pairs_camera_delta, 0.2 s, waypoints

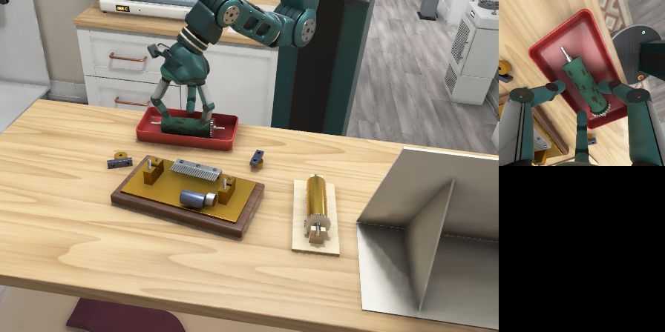R -135 -108 1013, -7 80 59, 92 -19 35, 60, tips 0 -39 152, 32 19 152, -33 19 153. Base. Camera 576, 6 -80 -59

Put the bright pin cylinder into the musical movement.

position x=+16 y=-10 z=-25 rotation rx=+0.2 ry=+0.1 rz=-0.1 grip=-2 thumb thumb_x=+0 thumb_y=+1 thumb_z=+0 index index_x=+0 index_y=+0 index_z=+0 middle middle_x=+1 middle_y=-1 middle_z=+0 | base forward=+0 left=+0 turn_left=+0.0
